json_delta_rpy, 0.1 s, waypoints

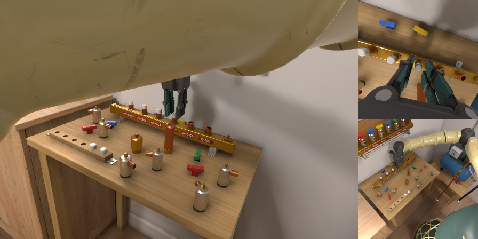R 781 94 859, 11 3 -99, 28 -96 0, 28. Camera 283 -379 1131, 68 61 -40, 70 -71 9

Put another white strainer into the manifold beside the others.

{"arm": {"position": {"x": -29.5, "y": 7.7, "z": 19.0}, "rotation": {"roll": -0.1, "pitch": -0.3, "yaw": 0.0}}}
